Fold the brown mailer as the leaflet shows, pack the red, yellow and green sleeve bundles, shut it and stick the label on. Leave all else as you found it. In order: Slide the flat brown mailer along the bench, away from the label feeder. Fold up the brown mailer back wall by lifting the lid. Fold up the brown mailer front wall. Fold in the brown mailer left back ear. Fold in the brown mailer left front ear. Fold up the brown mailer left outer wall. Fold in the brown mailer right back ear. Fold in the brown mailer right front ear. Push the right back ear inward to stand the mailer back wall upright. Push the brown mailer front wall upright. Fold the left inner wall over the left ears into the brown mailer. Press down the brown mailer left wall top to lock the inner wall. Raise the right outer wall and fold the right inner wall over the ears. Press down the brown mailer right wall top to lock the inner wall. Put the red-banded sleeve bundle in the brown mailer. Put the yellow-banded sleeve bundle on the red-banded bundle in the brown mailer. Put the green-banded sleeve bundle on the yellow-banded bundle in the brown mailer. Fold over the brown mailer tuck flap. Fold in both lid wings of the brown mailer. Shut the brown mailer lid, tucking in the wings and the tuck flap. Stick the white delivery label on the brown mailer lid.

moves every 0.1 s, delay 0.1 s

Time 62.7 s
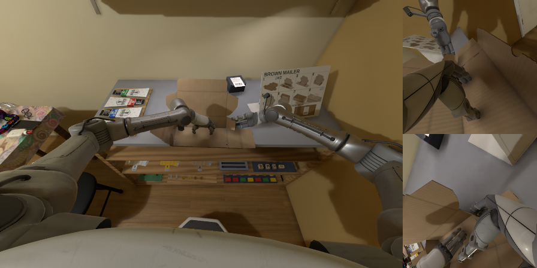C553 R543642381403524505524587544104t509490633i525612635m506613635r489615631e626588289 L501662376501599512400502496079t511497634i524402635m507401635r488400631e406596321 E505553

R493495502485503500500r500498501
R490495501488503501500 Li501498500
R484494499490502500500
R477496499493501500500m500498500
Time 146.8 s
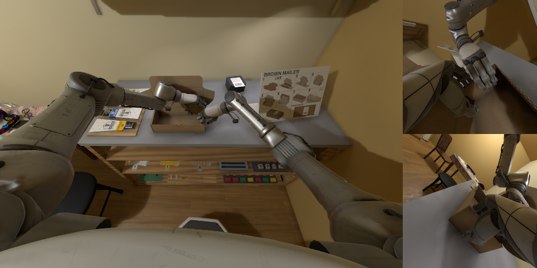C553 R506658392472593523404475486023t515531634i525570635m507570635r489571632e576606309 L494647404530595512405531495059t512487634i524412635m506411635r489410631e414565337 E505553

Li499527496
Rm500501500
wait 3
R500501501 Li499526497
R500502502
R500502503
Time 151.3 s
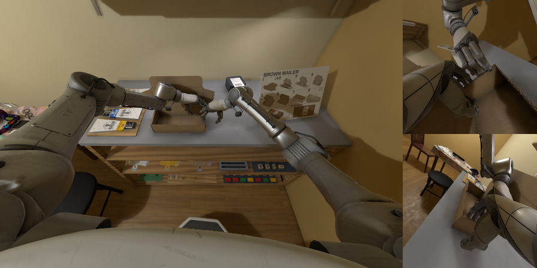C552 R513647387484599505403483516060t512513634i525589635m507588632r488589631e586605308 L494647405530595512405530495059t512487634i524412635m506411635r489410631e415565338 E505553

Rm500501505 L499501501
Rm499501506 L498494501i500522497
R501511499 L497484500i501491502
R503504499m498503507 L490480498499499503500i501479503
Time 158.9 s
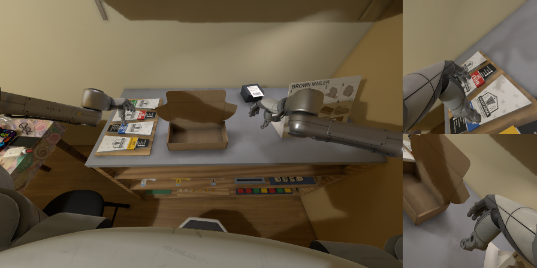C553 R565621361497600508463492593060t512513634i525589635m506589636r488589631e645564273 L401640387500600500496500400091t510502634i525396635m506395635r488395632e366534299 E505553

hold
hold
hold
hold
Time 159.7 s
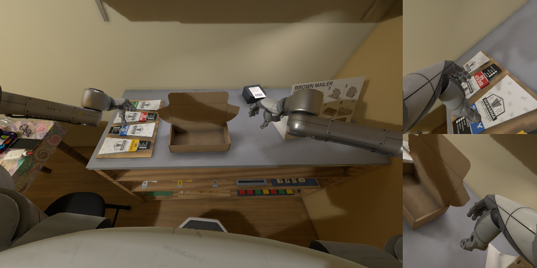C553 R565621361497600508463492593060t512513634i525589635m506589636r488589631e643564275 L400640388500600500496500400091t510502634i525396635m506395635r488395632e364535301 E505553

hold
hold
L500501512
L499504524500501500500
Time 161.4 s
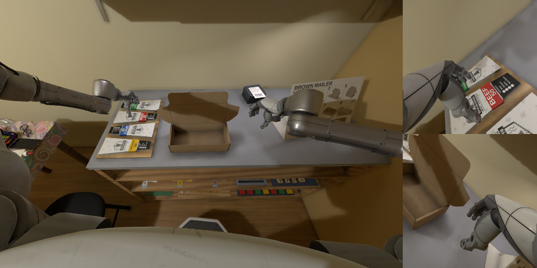C553 R565621361497600508463492593060t512513634i525589635m506589636r488589631e643564275 L399645408500600500494500400091t510502634i525396635m506395635r488395632e376540316 E505553

L499526498
L500519498
L500513498
L501510499
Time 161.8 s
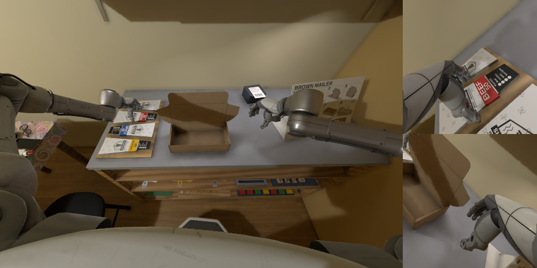C553 R565621361497600508463492593060t512513634i525589635m506589636r488589631e643564275 L399657408500600499494499400091t510502634i525396635m506395635r488395632e376551316 E505553

L501509498
L501505499
hold
hold
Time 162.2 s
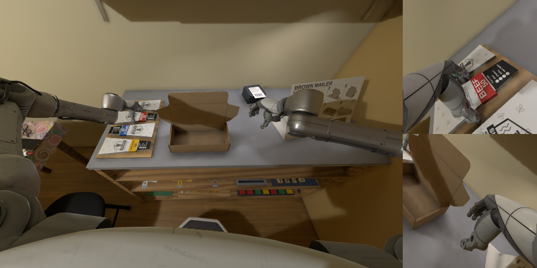C553 R565621361497600508463492593060t512513634i525589635m506589636r488589631e643564275 L399661408500600500494500400091t510502634i525396635m506395635r488395632e376555316 E505553

Lt500499500i500503500m500502500r500501500
Lt501496500i500506500m500505500r500504500
Lt501492500i500509500m500508500r500508500
Lt502490500i500506500m500510500r500510500
Lt501496500i500506500m500505500r500504500
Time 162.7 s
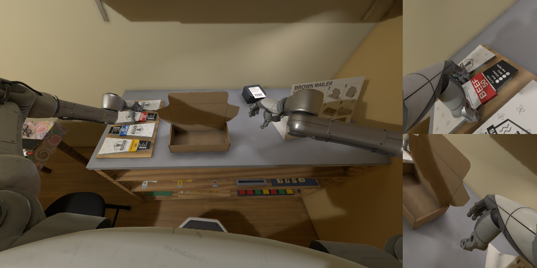C553 R565621361497600508463492593060t512513634i525589635m506589636r488589631e643564275 L399661408500600500494500400081t511498634i525401635m506400635r488399632e376555316 E505553

Lt500501500i500501500m500500499r500499500
Lt500492500i500505500m500501499r500501500
Lt501482500i499508500m500504500
L500498498t501476499i499512500m500506500r500503500
L500494499t501478499m500506500
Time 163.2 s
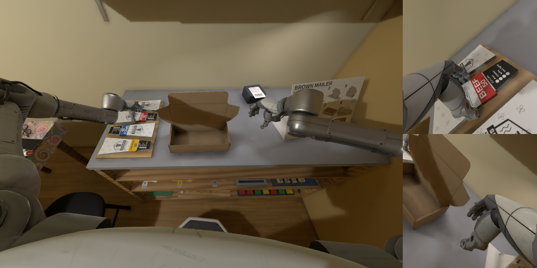C553 R565621361497600508463492593060t512513634i525589635m506589636r488589631e643564275 L399661408500600500494500400073t511494634i525405635m506404635r488403632e376555316 E505553

L500488499t501477498i499514499m500508499r500503500e503488503
L500479499t501478498e503481505
L501472498t501478498e501475502
Re499500502 L501467498t501478498i499513500r500503500e502471502
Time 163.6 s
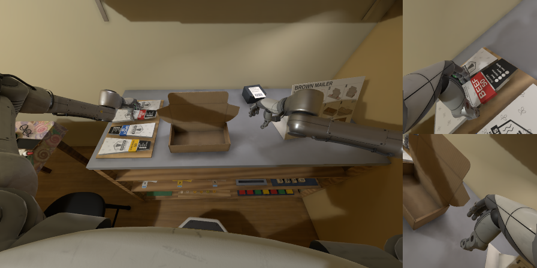C553 R565621361497600508463492593060t512513634i525589635m506589636r488589631e643564275 L399655408500600500494500400072t511493634i525406635m507405635r488403631e376550316 E505553

L500467498t501477498e502471501
L500479499t501477499r500503500e504482503
L501492499t500478499e505493504
Lt500478499e504501504
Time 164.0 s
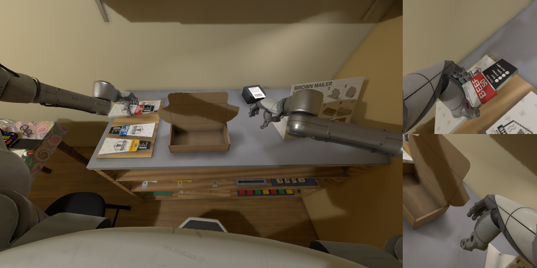C553 R565621361497600508463492593060t512513634i525589635m506589636r488589631e643564275 L399645408500600500494500400072t511493634i525406635m507405635r488403631e375540316 E505553

Lt500477498
Lt500477498
Lt500477498
Lt500477498
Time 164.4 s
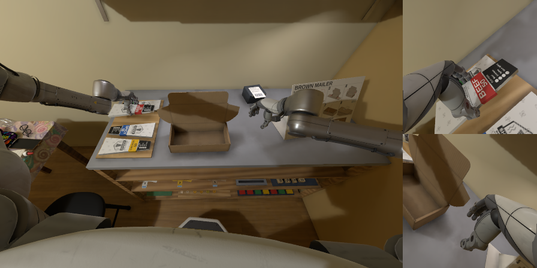C553 R565620361497600508463492593060t512513634i525589635m506589636r488589631e643564275 L399644408500600500494500400072t511493634i525406635m507405635r488404631e375539315 E505553

L500499498t500477498
Lt500477498
Lt500477498
Lt500477498
Lt500477498
Lt500477498
L502498489t500477498
L505497473500501500500t500477498e488497488
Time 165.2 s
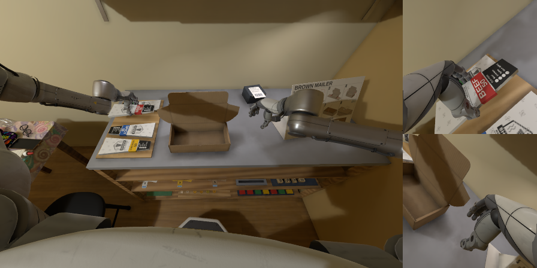C553 R565621361497600508463492593060t512513634i525589635m506589636r488589631e643564275 L399644407500600500494500400072t511493634i525406635m507405635r488404631e375539315 E505553

L508495458t500477498e480494478
L511493449500501500500t500477498
L512494445500502500500t500477498
L512495444t499477498
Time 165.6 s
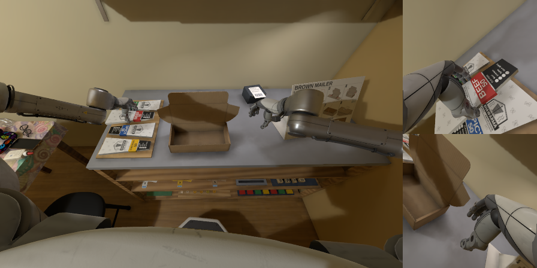C553 R565620361497600508463492593060t512513634i525589635m506589636r488589631e643564275 L403642389499600500493500400072t511493634i525406635m507405635r488404631e366537305 E505553

L513495446499501499500t499477498
L515495448499502499500t499477498e488494478
L520495454t499477498
L526496462t499477498
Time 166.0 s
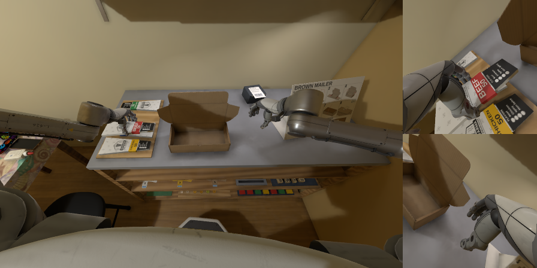C553 R565621362497600508463492593060t512513634i525589635m506589636r488589631e643564275 L408641367500600501491501400072t511493634i525406635m507405635r488404631e358536293 E505553

L534498473499501500500t499477498
L542498484t499477498
L548499492t499477498e517510530
L553499499t499477498e524509539
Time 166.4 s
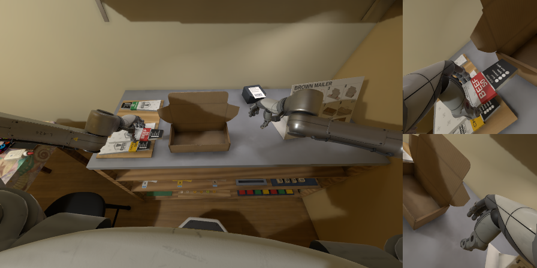C553 R565621362497600508463492593060t512513634i525589635m506589636r488589631e643564276 L424640358500600500490500401072t511493634i525406635m507405635r488404631e358537294 E505553

L556499502t499477498e530511543
L556498503t499477498e533512542
L556498503t499477498e535514540
L556498502t499477498e538513539
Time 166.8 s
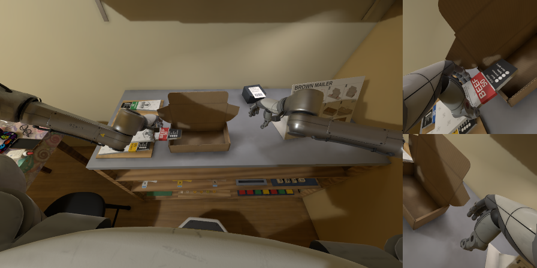C553 R565620361497600508463492593060t512513634i525589635m506589636r488589631e643564275 L447640358500600500490500401072t511493634i525406635m507405635r488404631e369542310 E505553

L556499502t499477498e543512538
L556499503t499477498e546512535
L556498503t499477498e549511532
L555499503t499477498e549509528
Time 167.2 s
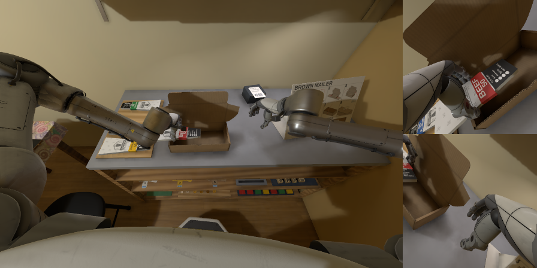C553 R565621361497600508463492593060t512513634i525589635m506589636r488589631e643564275 L471640360500600500490500401072t511493634i525406635m507405635r488404631e387547326 E505553

L554499503t498478498e548508524
L553499503t498478498e550507521
L542505502t498477498e540512514
L523518501t498477498e526518507
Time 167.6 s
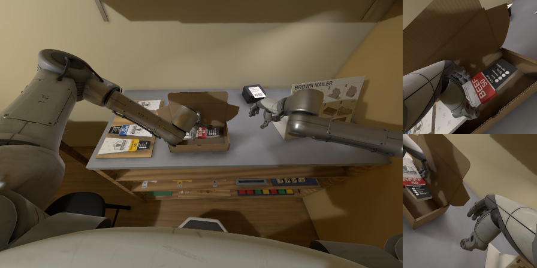C553 R565621361497600508463492593060t512513634i525589635m506589636r488589631e642564275 L495640361499600500490499401072t511493634i525406635m507405635r488404631e409551336 E505553

L508530501t498477498e513526501
L500536502t498477498e507529498
L497534501t498477498i500513499e505526497
L498527500t498477498e504521497
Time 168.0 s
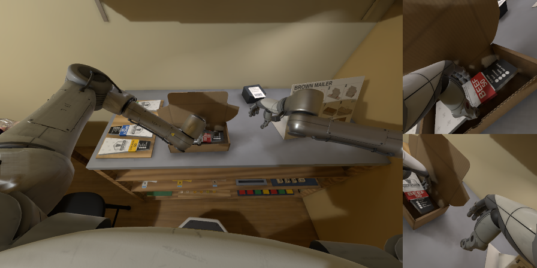C553 R565621361497600508463491593060t512513634i525589635m506589636r488589631e642564275 L499654362499600499490499401072t511493634i525406635m507405635r488404631e417560338 E505553

L499518499t498477498i500513500e504514498
L498512499t498477498
L498508499t499489500i499506500m500504500r500502500
Lt500501500i500500499m499500500r499500500
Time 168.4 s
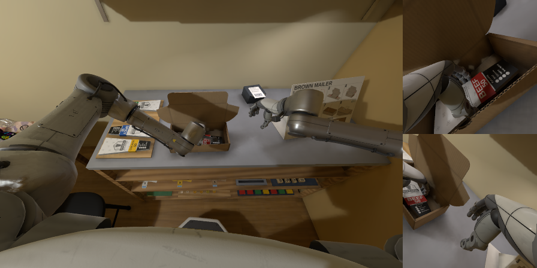C553 R565621361497600508463491593060t512513634i525589635m506589636r488589631e642564275 L499662362500600500490500401072t511493634i526406635m507405635r489403631e418568336 E505553

L499500499m500499500r500499500
Li500499500
Lt500499500m500499500r500498500
Lt500501500i500499500m500498500r500498500
Lt499504500i500495500m500495500r500495500
Lt499505500i500493500m500495500
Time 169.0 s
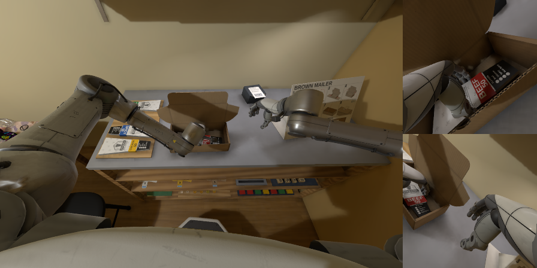C553 R565621361497600508463491593060t512513634i525589635m506589636r488589631e642564275 L499662362500600500490500401077t511496634i526404635m507403635r488401631e418568336 E505553

Lm500497500r500498500
Lt500501500i499498500
Lt500499500
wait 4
L498499500
hold
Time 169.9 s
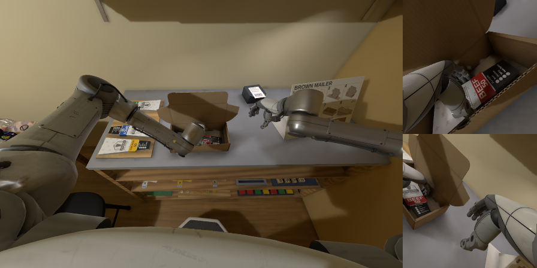C553 R565621361497600508463491593060t512513634i525589635m506589636r488589631e642564275 L499662362500600500490500401086t510500634i525398635m507398635r488398631e418568336 E505553

hold
hold
L499483499
L499466498e495475504
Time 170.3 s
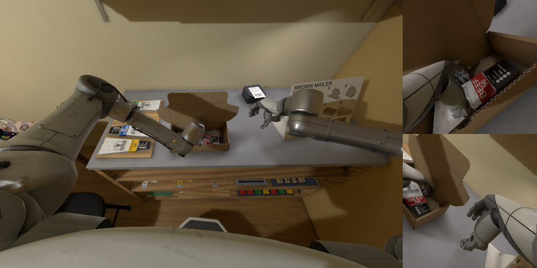C553 R565621361497600508463492593060t512513634i525589635m506589636r488589631e642564275 L498662362500600500490500401086t510500634i525398635m507399635r488398631e418568336 E505553

L499457497e494469504
L497457497t500501500i500499500m500498500r500498500e491470502
L485466494t500503500i500498500m500497500r500497500e483474498
L469478490e471481492
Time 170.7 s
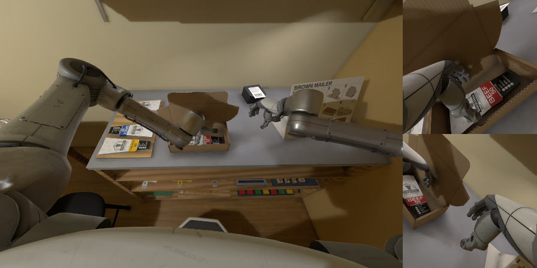C553 R565621361497600508463491593060t512513634i525589635m506589636r488589631e642564275 L496643361500600500490500401088t510501634i525397635m507397635r488396631e412554337 E505553

L456487486e458486485
L448493484e454490480
L444497486e451489475
L444498489e452489472
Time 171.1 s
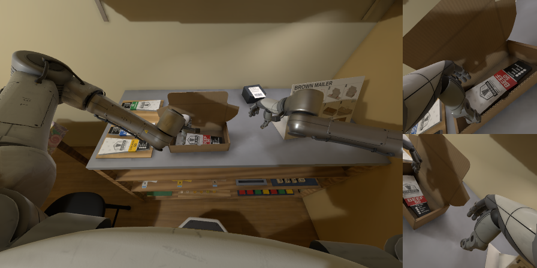C553 R565621361497600508463491593060t512513634i525589635m506589636r488589631e643564275 L478639356500600500490500401091t510503634i525396635m507396635r488395631e398550332 E505553

L444499493e453489468
L443499496e455488464
L443499498e459487462
L444501498e463486462
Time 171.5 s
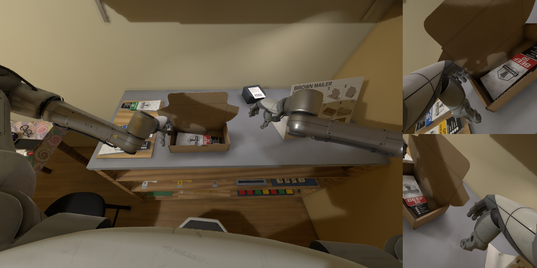C553 R565621361497600508463492593060t512513634i525589635m506589636r488589631e643564275 L451639354500600500489500401091t510503634i525396635m507396635r488395631e373543313 E505553

L447500499e469487463
L449501498e473488464
L448503498500499500500e477490465
L447503498500498500500e480490466
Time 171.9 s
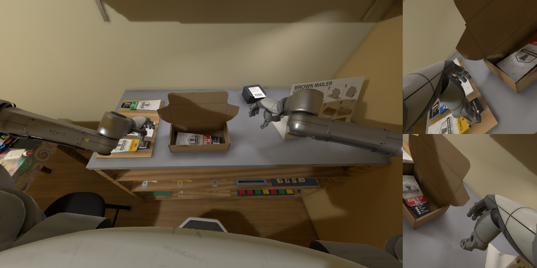C553 R565620362497600508463492593060t512513634i525589635m506589636r488589631e643564275 L431639354500600500489500401091t510503634i525396635m507396635r488395631e362539301 E505553

L446506498500498500500e482492467
L447508498500498500500e486495471
L453507498500498500500e490496477
L463505498500498500500
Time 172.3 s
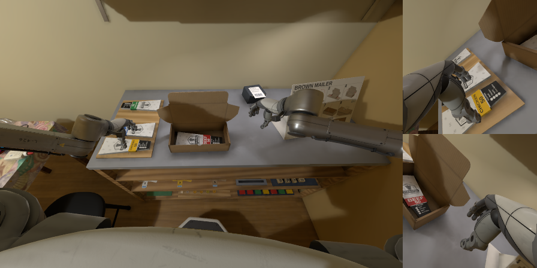C553 R565620362497600508463492593060t512513634i525589635m506589636r488589631e643564276 L408642354500600500492500400091t510503634i525396635m507396635r488395631e354535286 E505553

L479503498
hold
hold
hold
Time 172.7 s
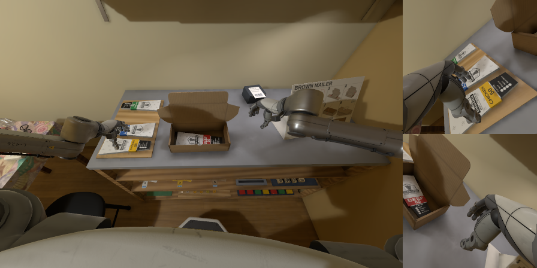C553 R565621362497600508463492593060t512513634i525589635m506589636r488589631e643564276 L400644354500600500494500400091t510503634i525396635m507396635r488395631e352534281 E505553

hold
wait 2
L502498499
hold
L501499499
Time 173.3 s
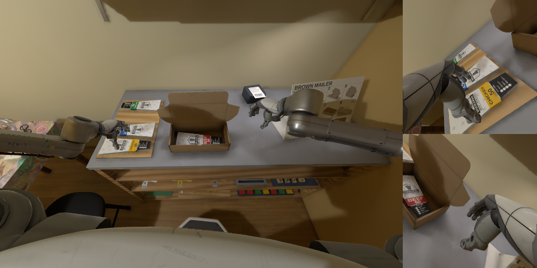C553 R565621362497600508463492593060t512513634i525589635m506589636r488589631e643564276 L401643354500600500494500400091t510503634i525396635m507396635r488395631e352534281 E505553

hold
hold
L499512500
L498524501
L497528501
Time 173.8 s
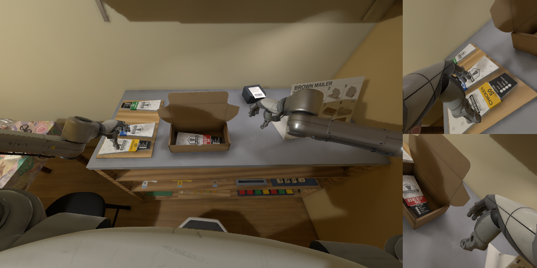C553 R565620362497600508463492593060t512513634i525589635m506589636r488589631e643564276 L401645354500600500494500400091t510503634i525396635m507396635r488395631e352536282 E505553

L497526500
L499520499
L500513499
L500510498e503507507
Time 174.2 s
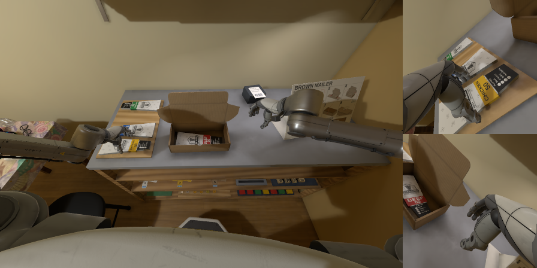C553 R565621362497600508463492593060t512513634i525589635m506589636r488589631e643564275 L400657354500600500494500400091t510503634i525396635m507396635r488395631e353544285 E505553

L500509499
hold
L500501499
hold
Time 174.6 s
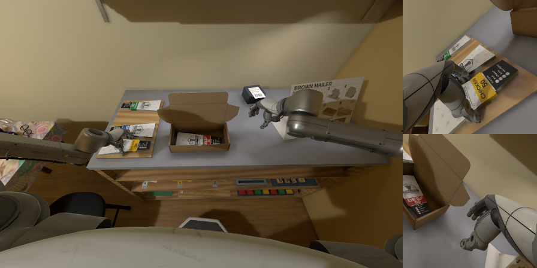C553 R565621362497600508463492593060t512513634i525589635m506589636r488589631e643564276 L400661354500600500494500400091t510503634i525396635m507396635r488395631e354547287 E505553

Lt500498500i500504500m500502500r500501500
Lt501495500i500507500m500506500r500505500
Lt501492500i500507500m500509500r500508500
Lt502490500i500507500m500511500r500510500
Lt501495500i500506500m500505500r500505500
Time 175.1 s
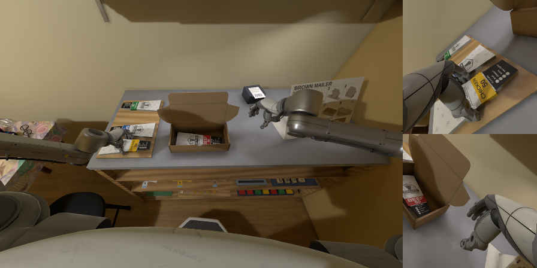C553 R565621362497600508463492593060t512513634i525589635m506589636r488589631e643564276 L400661354500600500494500400078t511497634i525403635m507403635r488401631e354547287 E505553

Lt500499500i500502500m500501500r500505500
Lt500490501i500505501m500502500r500501500
Lt501481500i500509501m500504500r500501500
Lt501475499i499512500m500506500r500502500
L500495499t501477499
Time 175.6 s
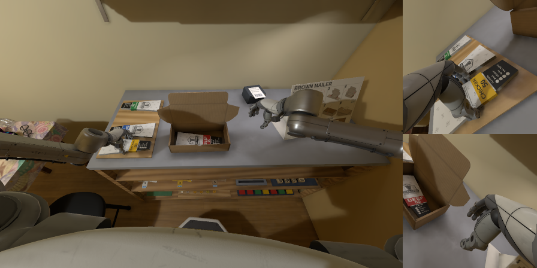C553 R565621362497600508463492593060t512513634i525589635m506589636r488589631e643564276 L400661354500600500494500400073t511494634i525406636m507405635r488404631e354547287 E505553

L500489499t501477498i499513499m500507499
L501479499t501478498
L501472499t501478498r500503500
L501467499t501478498
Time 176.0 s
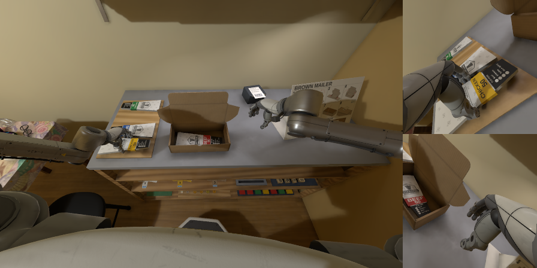C553 R565621362497600508463492593060t512513634i525589635m506589636r488589631e643564275 L400657354500600500494500400072t511494634i525406635m507405635r488404631e353544285 E505553

L501467499t501478499
L501479499t501477499
L500492499t501477499
Lt501477499
